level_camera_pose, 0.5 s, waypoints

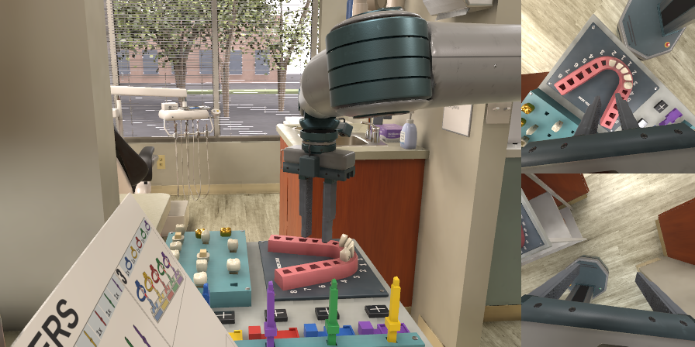R 345 146 1241, 0 100 0, 44 0 90, 128. L 109 320 807, 1 100 0, 81 0 -58, 34. Base. Camera 374, 0 24 97, 100 0 0
R586536560500600500544500590128 L527580452501600500581500442034 B500500500

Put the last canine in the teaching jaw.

R586537560 L475581470500600500600500495034
